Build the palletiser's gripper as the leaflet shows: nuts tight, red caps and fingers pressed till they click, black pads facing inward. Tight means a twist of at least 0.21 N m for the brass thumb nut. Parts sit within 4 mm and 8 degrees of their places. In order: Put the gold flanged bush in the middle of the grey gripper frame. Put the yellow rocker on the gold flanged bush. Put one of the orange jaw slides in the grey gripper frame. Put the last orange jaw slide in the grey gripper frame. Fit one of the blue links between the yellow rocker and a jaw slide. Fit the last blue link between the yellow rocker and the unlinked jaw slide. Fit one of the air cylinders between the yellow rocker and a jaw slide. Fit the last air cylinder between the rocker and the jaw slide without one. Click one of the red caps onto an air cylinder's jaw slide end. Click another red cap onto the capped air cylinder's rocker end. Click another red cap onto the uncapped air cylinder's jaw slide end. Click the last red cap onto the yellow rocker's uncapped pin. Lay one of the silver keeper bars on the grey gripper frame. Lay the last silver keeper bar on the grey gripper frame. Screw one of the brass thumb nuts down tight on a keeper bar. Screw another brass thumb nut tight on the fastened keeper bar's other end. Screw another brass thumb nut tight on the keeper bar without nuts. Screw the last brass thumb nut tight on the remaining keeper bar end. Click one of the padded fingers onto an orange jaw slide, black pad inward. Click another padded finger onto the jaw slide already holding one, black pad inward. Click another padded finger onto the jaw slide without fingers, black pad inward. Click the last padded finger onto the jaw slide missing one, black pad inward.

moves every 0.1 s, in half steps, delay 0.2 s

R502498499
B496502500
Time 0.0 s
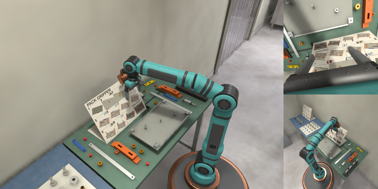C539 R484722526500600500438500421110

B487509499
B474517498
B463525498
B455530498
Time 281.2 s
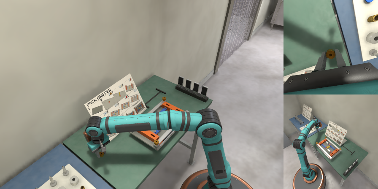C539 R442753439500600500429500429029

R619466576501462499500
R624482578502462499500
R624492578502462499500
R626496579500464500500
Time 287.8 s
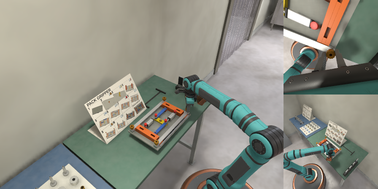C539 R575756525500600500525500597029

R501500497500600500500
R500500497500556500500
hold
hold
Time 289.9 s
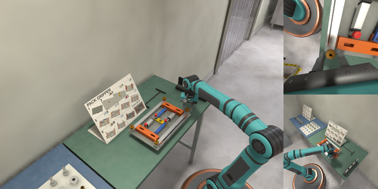C539 R575756525500600500400500508039

R500498498500356500500
R501498498499356502500
R501498498499358502500
R502498499498358501500
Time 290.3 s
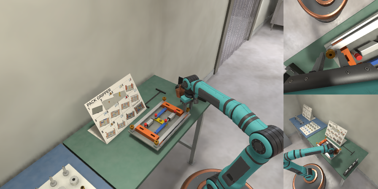C539 R574756525500600500427500432039

R502498499500358500500
R502498499500356500500
R502498498500356500500
R502498498500358500500
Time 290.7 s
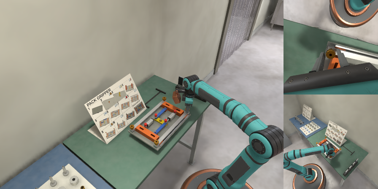C539 R574756525500600500501500400039

R501498498500358500500
R501498498500358500500
R501498499500356500500
R502498499500356500500
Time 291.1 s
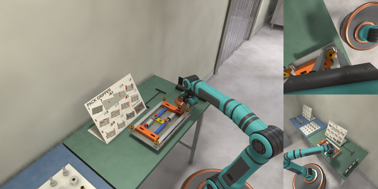C539 R575756525500600500575500434039

R502498499500372500484
R502498498500450500500
R500498498500540500500
R500498498500608500500
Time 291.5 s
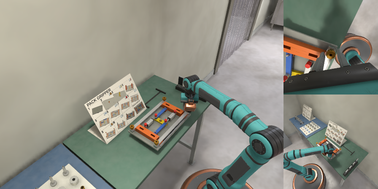C539 R575756525500600500600500506030

R500498498500634500500
R500498498500642500491
R501498497500642500500
R501498497498644501500
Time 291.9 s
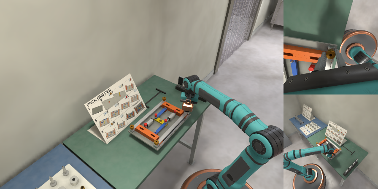C539 R575756525500600500588500453029

R501498499499642501500
R501498498500644500500
R501496498500642500500
R500496498500644500500
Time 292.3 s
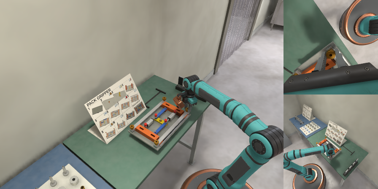C539 R575756525500600500525500403029

R500496498500644500500
R499496498500644500500
R500496500500642500500
R500496500500642500500
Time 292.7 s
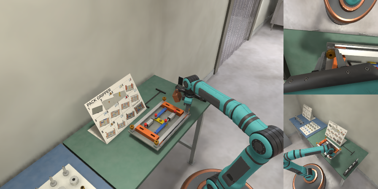C539 R575756525500600500444500417029

R500496500500642500500
R500496500500644500500
R500496500500644500500
R500496500500644500500
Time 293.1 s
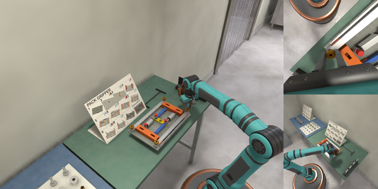C539 R575756525500600500401500485029

R500496500500642500500
R500496500500642500500
R502496499500642500500
R501496499500644500500
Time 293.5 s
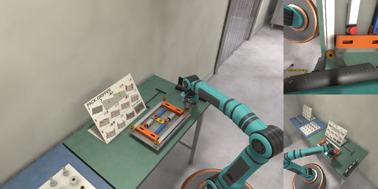C539 R575756525500600500422500563029

R501496498500644500500
R501496498500644500500
R502496498500642500500
R502496498500642500500
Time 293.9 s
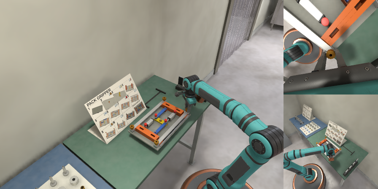C539 R575756525500600500494500600029

R502496499500636500500
R502496499500598500500
hold
hold
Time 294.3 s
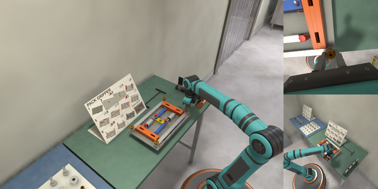C539 R575756525500600500568500573029

hold
hold
hold
hold
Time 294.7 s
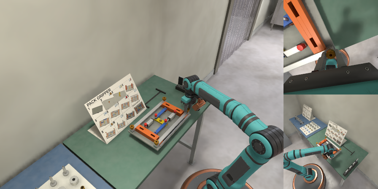C539 R575756525500600500578500563029

hold
R501494498
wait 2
R501494498500454500510
R501494498500408500509
R501494499500372500500
R502498499500360500500
R502498499502358499500
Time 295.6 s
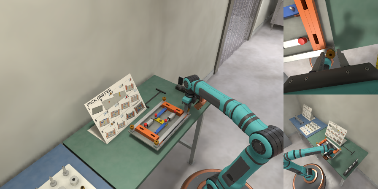C539 R575755525500600500547500588038

R501498498502358499500
R502498498502358500500
R500498498500356500500
R501498498500356500500
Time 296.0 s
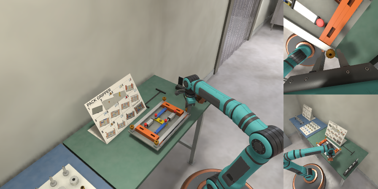C539 R575755525500600500467500594038

R501498498500356500500
R501498499500358500500
R502500499501358502500
R502500499501358502500
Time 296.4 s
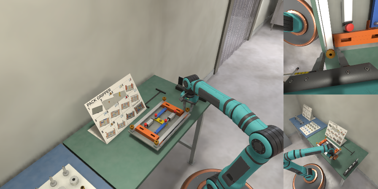C539 R575755525500600500408500538038

R502498498500358502500
R502498498500356500500
R500498498500356500500
R501498498500356500500
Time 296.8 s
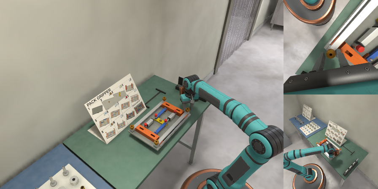C539 R575756525500600500409500458038

R501498498500358500500
R502498499500358500500
R502498499500358500500
R502498499500358500500
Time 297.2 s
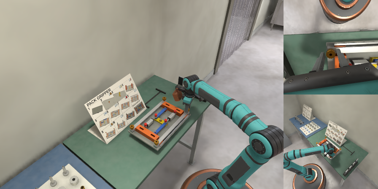C539 R575756525500600500470500404038

R502498498500358502500
R500498498500356502500
R501498498500356500500
R501498498498356499500
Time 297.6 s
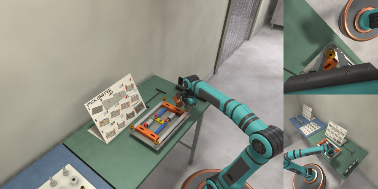C539 R575756525500600500551501414038

R501498499499358499500
R502500499500358500500
R502500499500372500485
R502498498500450500500
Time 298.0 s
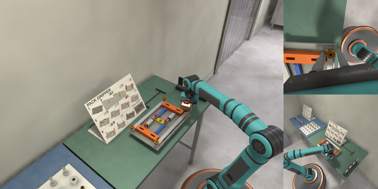C539 R575756525500600500598500480038

R500498498500538500500
R502498498500606500500
R502498498500634500491
R502498498500642500500
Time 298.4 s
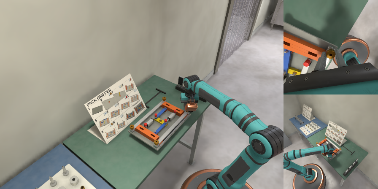C539 R575756525500600500598500482029

R502498499500644500500
R502498499500644500500
R501498499500644500500
R501498498500642500500
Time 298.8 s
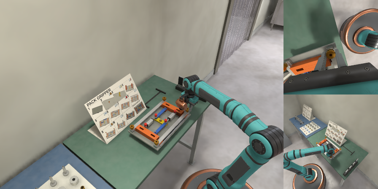C539 R575756525500600500553500415029

R501498498500642500500
R500496498500642500500
R500496500500644500500
R500496500500644500500
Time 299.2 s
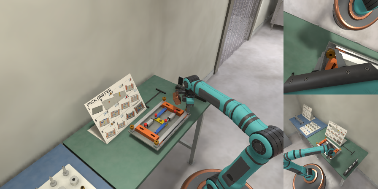C539 R575756525500600500473500404029

R500496500500644500500
R500496500500642500500
R500496500500642500500
R500496500500642500500
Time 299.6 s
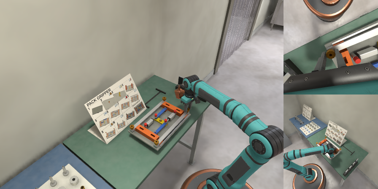C539 R575756525500600500411500455029

R502496501500644500500
R502496500500644500500
R502496500500644500500
R502496499500642500500
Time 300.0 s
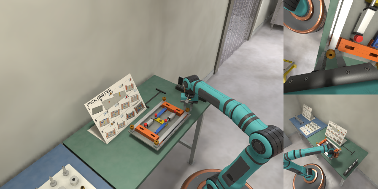C539 R575756525500600500407500536029

R502496499500642500500
R501496499500642500500
R503496499500644500500
R503496499500644500500
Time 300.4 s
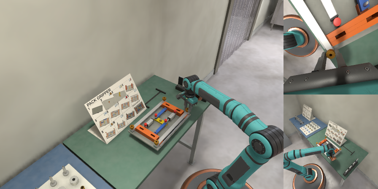C539 R575756525500600500464500593029

R502496500500644500500
R502496500500642500500
R502496499500636500500
R502496499500596500500
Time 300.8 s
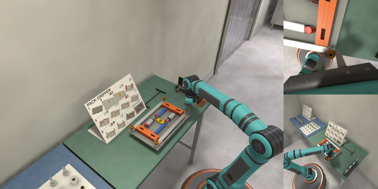C539 R575756525500600500545500589029

R502496499500552500500
hold
hold
hold
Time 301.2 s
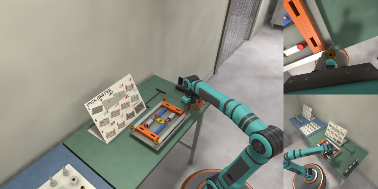C539 R575756525500600500577500563029

hold
R501496498500454500510
R501496498500408500509
R501496499500372500500
R502498499500360500500
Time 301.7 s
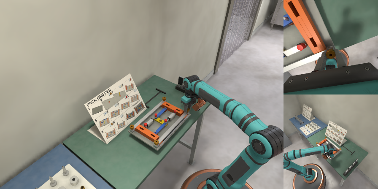C539 R575756525500600500570500572039

R502498499502358499500
R501498498502358499500
R502498498502358500500
R500498498500356500500
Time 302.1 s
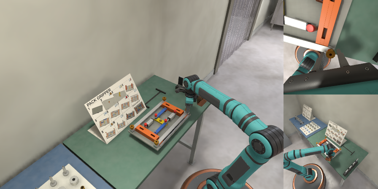C539 R575756525500600500497500600038

R501498498500356500500
R501498498500356500500
R501498499500358500500
R502498499501358502500
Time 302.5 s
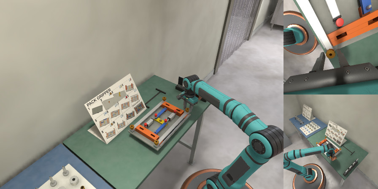C539 R575756525500600500424500565038

R502500499501358502500
R502498498500358502500
R502498498500356500500
R500498498500356500500
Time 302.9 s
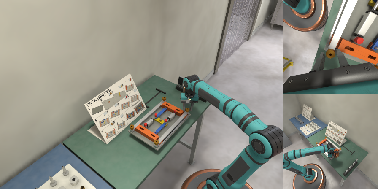C539 R575756525500600500401500488038

R501498498500356500500
R501498498500358500500
R502498499500358500500
R502498499500358500500
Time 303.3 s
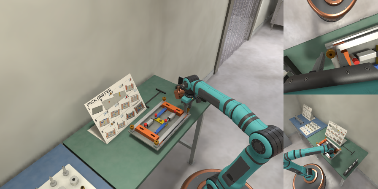C539 R575756525500600500443500418038

R502500499500358500500
R502500498500356500500
R500498498498356500500
R501498498498356499500
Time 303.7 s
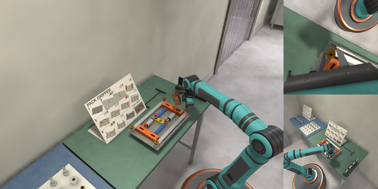C539 R575756525500600500522500402038

R500498500499358502500
R501498499499358501500
R502498499500358500500
R501498497500372500485
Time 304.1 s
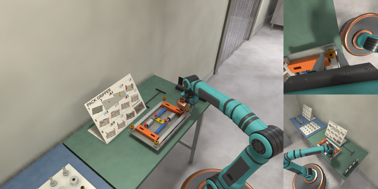C539 R575756525500600500587500451038

R502498498500450500500
R502498498500538500500
R502498498500606500500
R502498498500634500491
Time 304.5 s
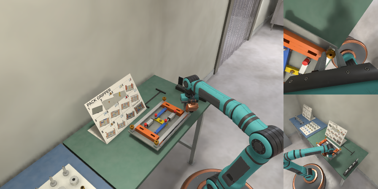C539 R575756525500600500600500505029

R502498498500642500500
R501498497500644500500
R501498497500644500500
R501498499500644500500
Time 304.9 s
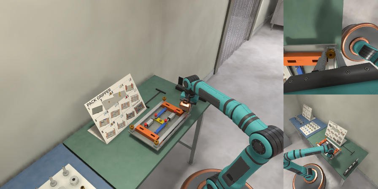C539 R575756525500600500577500436029

R501498498500642500500
R501498498500642500500
R500498498500642500500
R500498500500644500500
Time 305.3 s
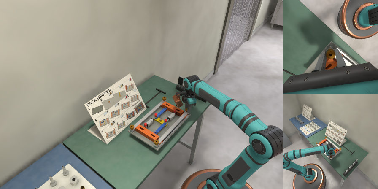C539 R575756525500600500504500400029

R500498500500644500500
R500498500500644500500
R500498500500642500500
R500498500500642500500
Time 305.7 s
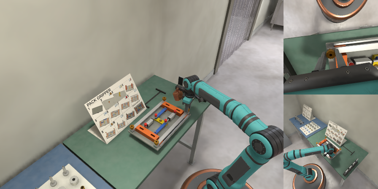C539 R575756525500600500429500430029

R500498500500642500500
R500498500500644500500
R502496500500644500500
R502496500500644500500
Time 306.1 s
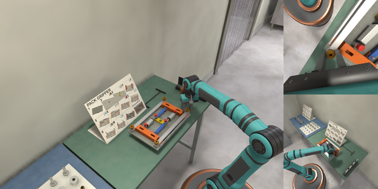C539 R575756525500600500400500505029

R502496499500644500500
R502496499500642500500
R503496500500642500500
R503496499500642500500
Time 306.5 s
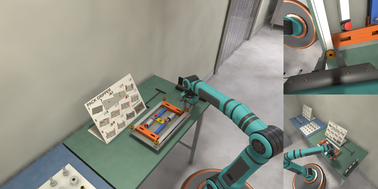C539 R574756525500600500437500578029

R503496499500644500500
R502496500500644500500
R502496500500644500500
R502496499500636500500
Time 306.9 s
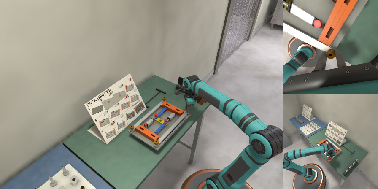C539 R574756525500600500515500599029

R502496499500596500500
R502496499500552500500
hold
hold
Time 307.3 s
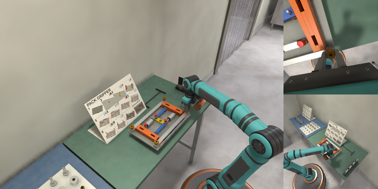C539 R575756525500600500575500566029

hold
hold
R501496498500454500510
R501496498500408500509
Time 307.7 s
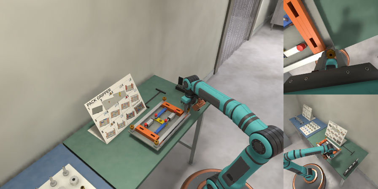C539 R575756525500600500578500563029

R501498499500370500500
R502500499500360500500
R502498499500358500500
R501498498502358499500
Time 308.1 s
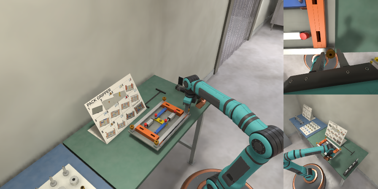C539 R575756525500600500528500596038

R502498498502356500500
R500498498502356500500
R501498498500356500500
R501498498500358500500
